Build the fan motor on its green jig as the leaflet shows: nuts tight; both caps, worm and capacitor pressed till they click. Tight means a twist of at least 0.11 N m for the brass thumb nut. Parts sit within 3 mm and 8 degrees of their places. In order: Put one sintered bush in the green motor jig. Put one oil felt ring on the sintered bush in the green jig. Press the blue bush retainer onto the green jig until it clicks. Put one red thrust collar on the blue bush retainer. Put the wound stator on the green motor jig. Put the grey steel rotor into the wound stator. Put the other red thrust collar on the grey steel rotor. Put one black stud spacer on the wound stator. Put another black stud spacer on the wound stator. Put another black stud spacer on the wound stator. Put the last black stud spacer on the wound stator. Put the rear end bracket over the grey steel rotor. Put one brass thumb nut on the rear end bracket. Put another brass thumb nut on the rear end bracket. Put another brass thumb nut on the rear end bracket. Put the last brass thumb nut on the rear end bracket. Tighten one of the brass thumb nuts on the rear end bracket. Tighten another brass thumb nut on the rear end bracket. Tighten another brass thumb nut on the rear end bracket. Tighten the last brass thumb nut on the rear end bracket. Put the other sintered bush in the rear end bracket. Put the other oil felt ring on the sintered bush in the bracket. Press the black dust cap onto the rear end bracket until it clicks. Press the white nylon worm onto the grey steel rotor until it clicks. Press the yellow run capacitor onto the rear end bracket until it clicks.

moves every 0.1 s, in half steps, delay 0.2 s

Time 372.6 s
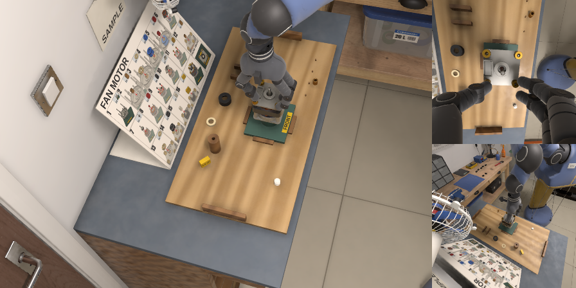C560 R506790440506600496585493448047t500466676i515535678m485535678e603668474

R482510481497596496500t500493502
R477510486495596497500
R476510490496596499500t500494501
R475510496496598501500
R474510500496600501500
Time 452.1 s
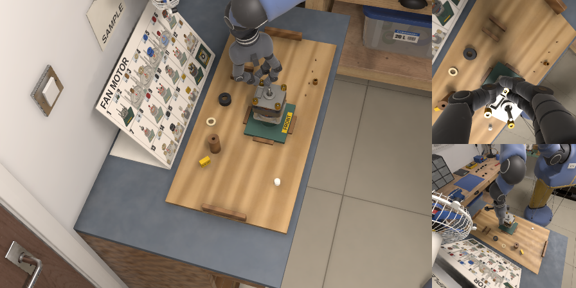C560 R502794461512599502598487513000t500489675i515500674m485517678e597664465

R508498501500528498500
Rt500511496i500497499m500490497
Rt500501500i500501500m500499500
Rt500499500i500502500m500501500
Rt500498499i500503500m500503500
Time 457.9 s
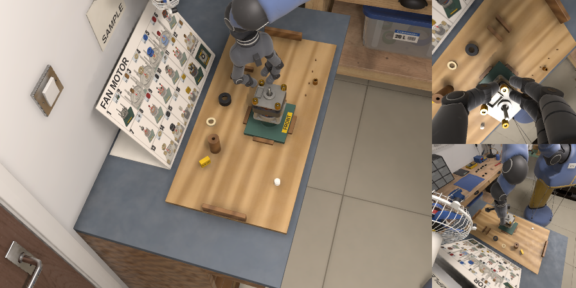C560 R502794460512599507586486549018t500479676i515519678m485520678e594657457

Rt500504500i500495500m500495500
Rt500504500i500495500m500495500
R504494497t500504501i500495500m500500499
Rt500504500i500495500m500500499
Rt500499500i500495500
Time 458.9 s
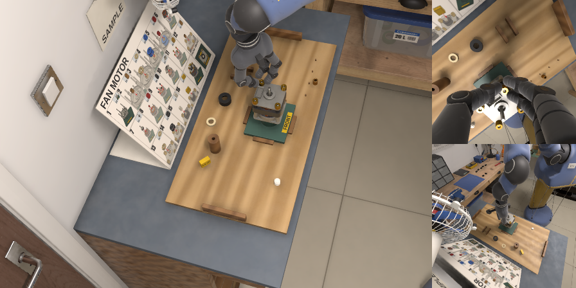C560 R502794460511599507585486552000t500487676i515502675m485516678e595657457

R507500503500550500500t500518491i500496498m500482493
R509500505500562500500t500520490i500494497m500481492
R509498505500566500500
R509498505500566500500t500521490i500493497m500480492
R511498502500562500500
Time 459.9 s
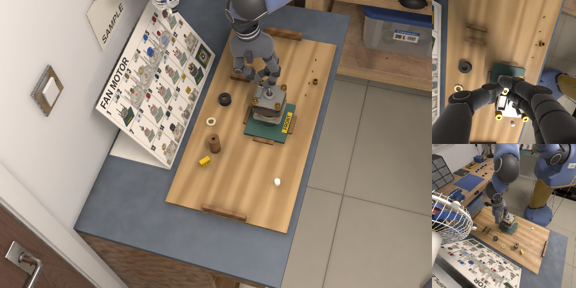C560 R503794461513599497598487484000t500488676i515499674m485516678e598667470

Rt500498500i500504500m500503500
Rt500497499i500505500m500504499
Rt500494500i500513503m500504500
Rt500493500i500514503
Rt500496501i500512503m500499500
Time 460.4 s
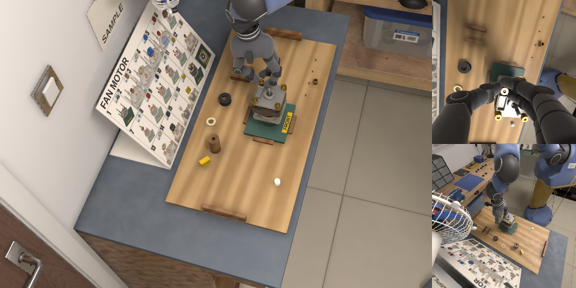C560 R503794461513599497598487484006t500484676i515504674m485520678e598667470

Ri500507502
Rt500501500i500504501
hold
hold
hold
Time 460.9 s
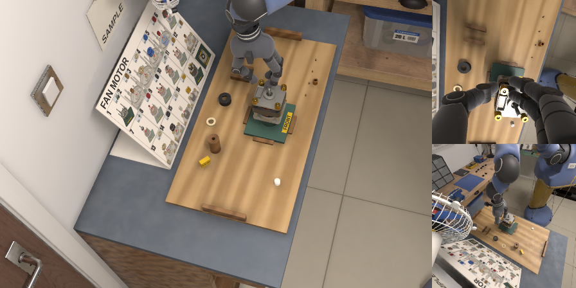C560 R503794461513599497598487484018t500479676i515519678m485520678e598667470

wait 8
R500494498500460500500
R497492496500422500500
R497492492502404500500
R501494492500410502500
R501496496500442502500
Rt500504500i500497500m500496500
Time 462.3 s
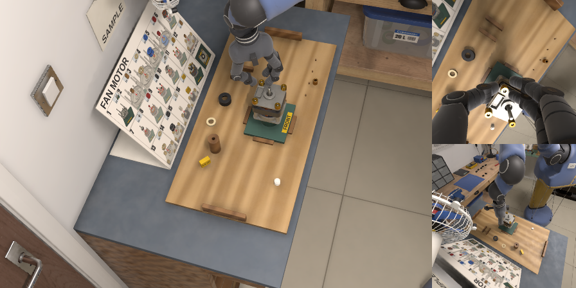C560 R502794460512599506589486544018t500479676i515519678m485520678e595658458

Ri500496500m500495500
Rt500504500i500496500m500495500
Rt500504500i500496500m500495500
R504496497500500500500t500504500i500496500m500500499
Rt500502500i500496500m500500499
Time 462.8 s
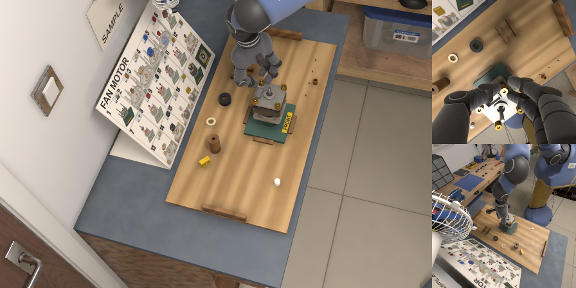C560 R502794460511599507585487552010t500483676i515515678m485516679e595657457

Rt500499500i500496500
Ri500496500
Ri500496500
Rt500504498i500499499m500497499
Rt500510496i500495497m500493497
Rt500512495i500495497m500492497
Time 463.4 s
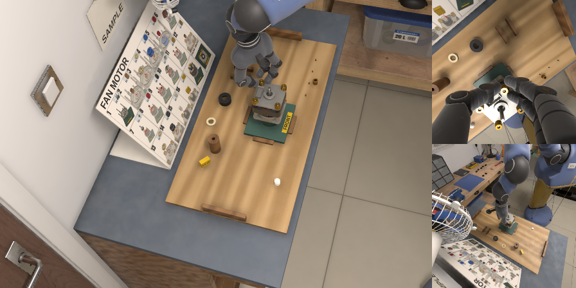C560 R502794460511599507585487552006t500484677i515508678m485517678e595657457

R502496498500504500500t500510496
R504498499500526500500t500510496i500497499m500491497
R507498503500550500500t500508497i500499500m500492497
R507498505500562500500
R509498503500566500500t500509496m500491497
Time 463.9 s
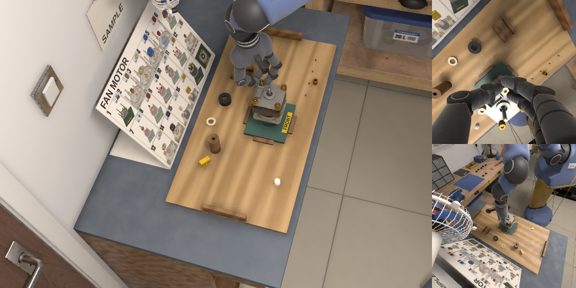C560 R502794460512599505593487535001t500487676i515503675m485516678e595660460

R509498503500566500500t500512495i500498499m500489496
R509498503500560500500t500514494i500496498m500488496
R506498501500538500500t500515493i500494497m500486495
Rt500512495i500496498m500489496
Rt500504498i500499500m500496498
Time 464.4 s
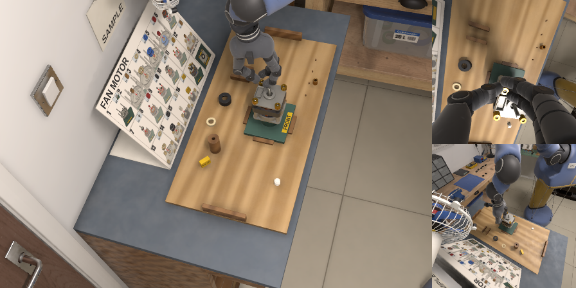C560 R503794461513599497598487485000t500488675i515501674m485516678e598667469

Rt500499500i500503501m500500499
Rt500497500i500504501m500502500
Rt500497500i500505501m500503500
Rt500496500i500505500m500504500
Ri500504500m500503500
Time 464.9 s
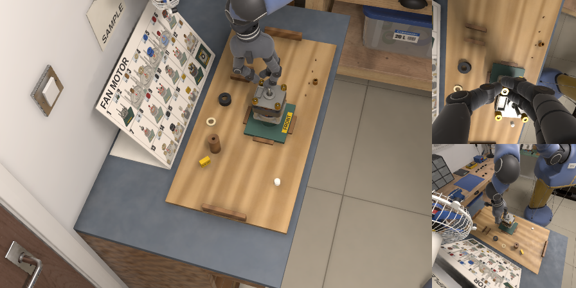C560 R503794461513599498598487484005t500485676i515505675m485518678e598667469

Rt500497500i500508501m500499500
R504496497i500509502
Rt500498501i500509503
Ri500506502m500500501
hold
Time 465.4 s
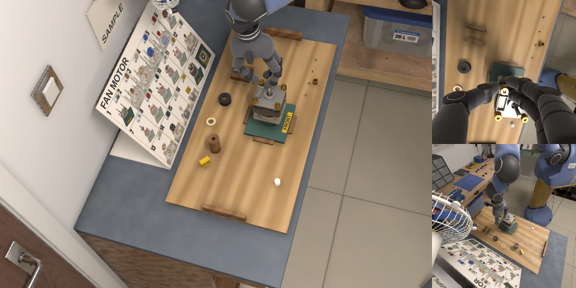C560 R503794461513599498598487484014t500481676i515515677m485519678e598667469

Rt500499500i500502500
hold
R502494500t500498500i500503500m500503500
R504478499500502500500t500498500
R506458501
R521450506500510502500
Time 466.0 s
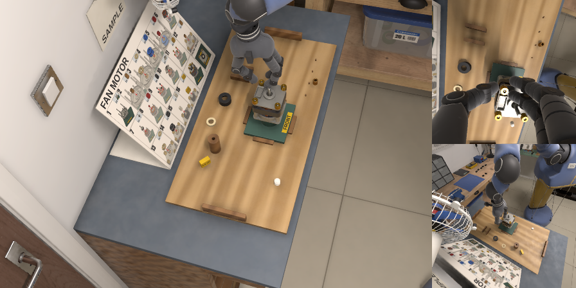C560 R503793461513599497598487484020t500478677i515520678m485521678e598666469

R540458518501522504500
R560492532503534506500e565498537
R576528542503544508500m500499500e573490532
R582554541503548508500e573508546
R582564539503546506500e570536563
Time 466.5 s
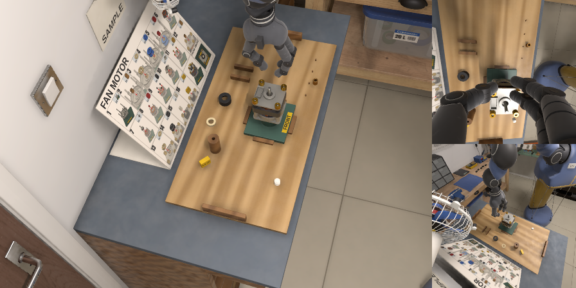C560 R517791468507600496590492457022t500477676i515521678m485522678e614663475

R580572539503544506500e564552568
R578574539505546505500e563548560
R573566534505542505500
R564560528505536505500
R548546522505526503500
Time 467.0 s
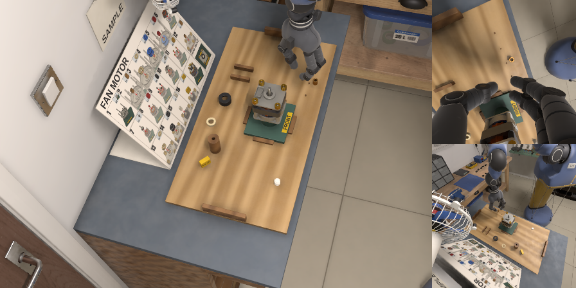C560 R535808477501600497568497427021t500477676i515521678m485521678e633672490

R533538515504518501500
R520530509502512500500
R513524504502506500500
R508512501
hold
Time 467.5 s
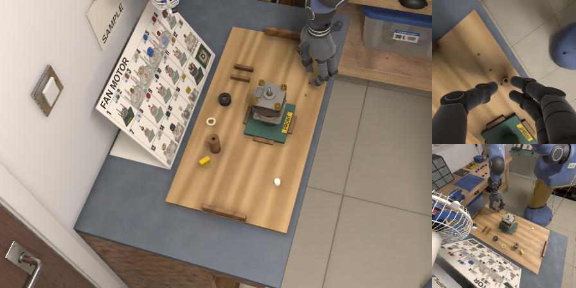C560 R543819481499600500556500417021t500477676i515521678m485521678e638676494

hold
hold
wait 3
R500498500
hold
hold
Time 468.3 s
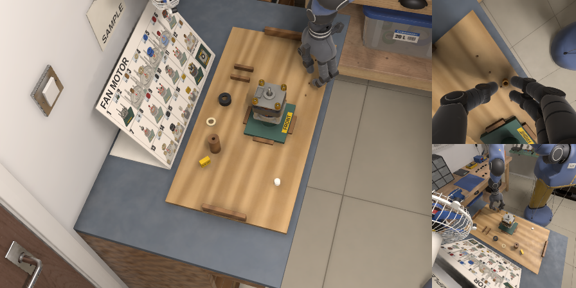C560 R543820481499600500556500417021t500477676i515521678m485521678e638677494

hold
R504510499
R504522499
R504526499
R502520498
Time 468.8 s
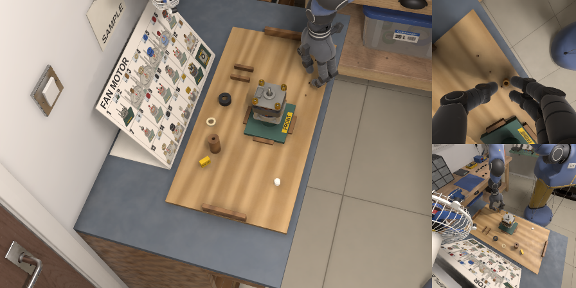C560 R543822482499600500556500417021t500477676i515521678m485521678e637678495

R502510498
hold
hold
Rt500504500i500497500m500495500
Rt500505500i500496500
Rt500505500m500494500
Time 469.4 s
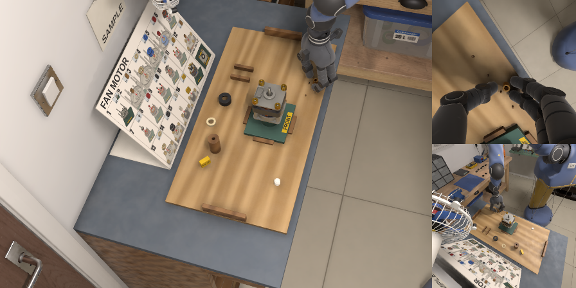C560 R543826481499600500556500417021t500477676i515521678m485521678e636680496

Rt500505500i500496500m500494500
Rt500505500i500496500m500494500
Rt500505500i500496500m500494499
Rt500505500i500496500m500494499
Rt500500501i500496500m500495500
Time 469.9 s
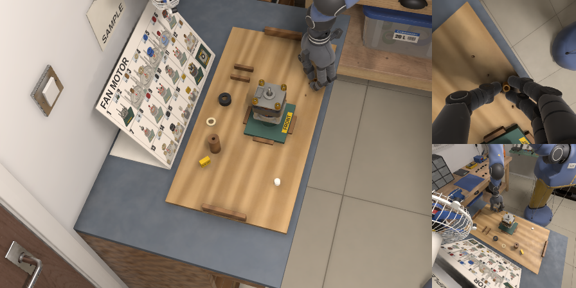C560 R543826482499600500556500417006t500485676i515515678m485512678e636680496

Rt500499500i500495500
Ri500495500
Ri500495500
Rt500505498i500499499m500498499
Rt500507497i500498498m500496498
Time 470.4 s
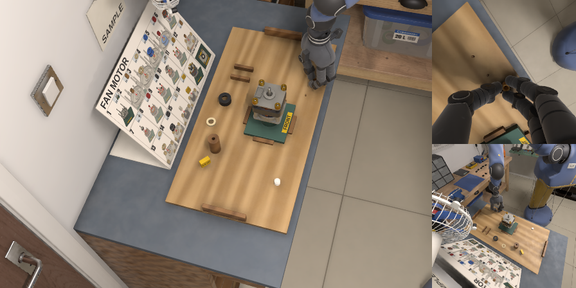C560 R543826482499600500556500417001t500485677i515510679m485507678e636680496

hold
R502494500
R502482500t500505499
R501464496t500504499m500498499
R492442489t500503499
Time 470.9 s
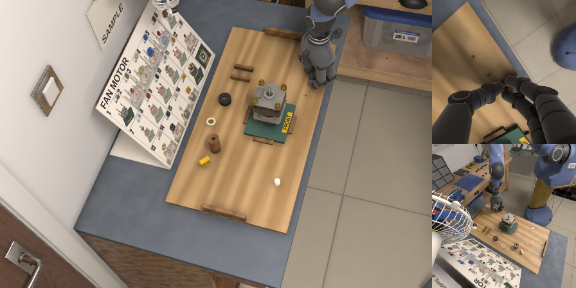C560 R543825482499600500556500417000t500488676i515511678m485506678e636679495

R480424479
R466412465
R453406453
R444402447t500504499
R442404445t500505498m500497499e457468465
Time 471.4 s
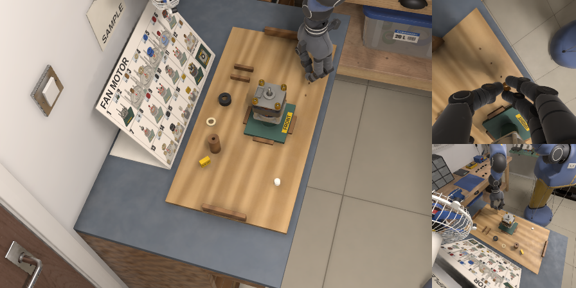C560 R535805475499600500556501417000t500488676i515512678m485506678e636672491

R441406443i500496498
R441412441
R439428440
R437448438
R444470447
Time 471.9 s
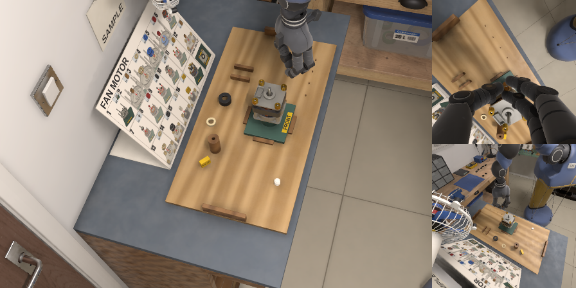C560 R521784462499600500556501417000t500488676i515512678m485506678e624663480

R458486458
R477502473
R489510484
R497508492
hold
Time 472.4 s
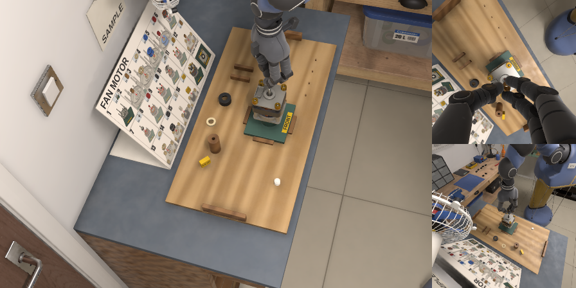C560 R509780450500600500556500417000t500488676i515512678m485506678e614662475

hold
hold
hold
R502504500
R500512500
R500516498
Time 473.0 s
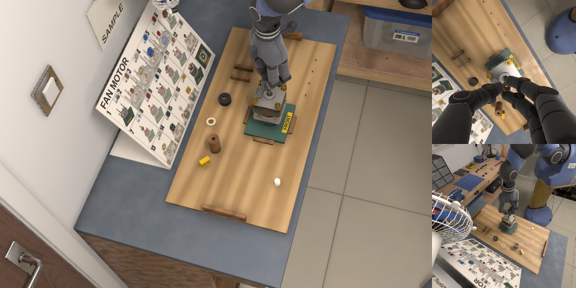C560 R508781450499600500556500417000t500488676i515512678m485506678e613663475

R502514498
R504512499
R504508499
hold
Rt500503499i500497499m500498499
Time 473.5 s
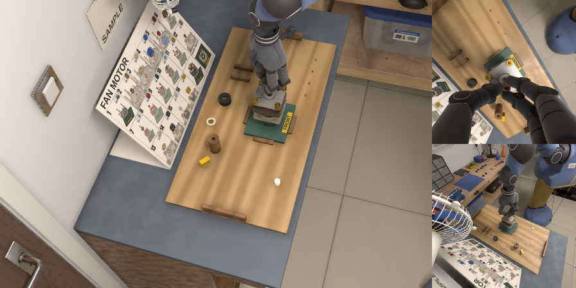C560 R508786450499600500556500417000t500488676i515512678m485506678e612665476

hold
hold
hold
hold
R504510499
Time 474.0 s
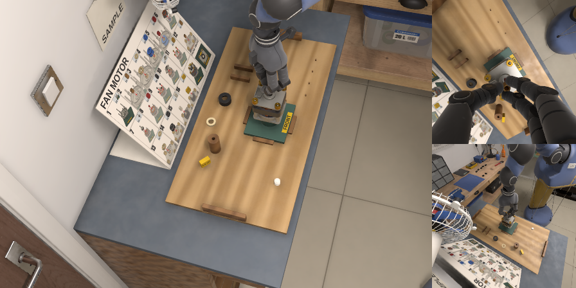C560 R508786450499600500556500417000t500488676i515512678m485506678e612665476

R504522499e487514504
R502526500
R502518498t500502499i500498500m500499500
R504508497t500501500i500499500
Rt500499500i500501500m500501500
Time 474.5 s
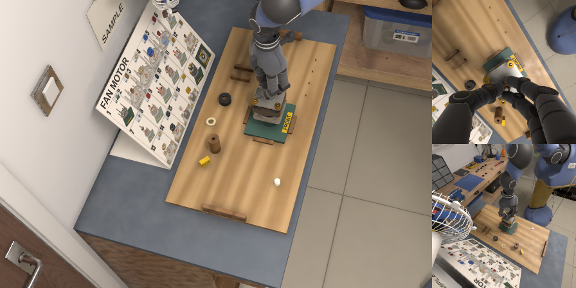C560 R508791450499600500556500417000t500488676i515512678m485506678e610667477

Rt500498500i500502500m500502500
Rt500496500i500503500m500504500
R502498500t500495500i500504500m500505500
Rt500495500i500507499m500511500
Ri500505500m500510500
